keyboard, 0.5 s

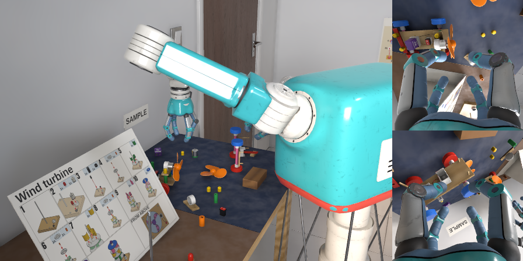R 199 554 1365, -64 74 -24, -69 -68 -26, 48, tips 0 -31 123, 31 0 123, 0 31 123, -31 0 123. L -52 491 1196, 0 100 0, 87 0 50, 49, tips 0 31 123, 31 0 123, 0 -32 123, -31 0 124. Base. Camera 689, 0 37 93, 100 1 0

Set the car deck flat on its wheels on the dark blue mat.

R> d3 f14 w2 k17 e12 j3
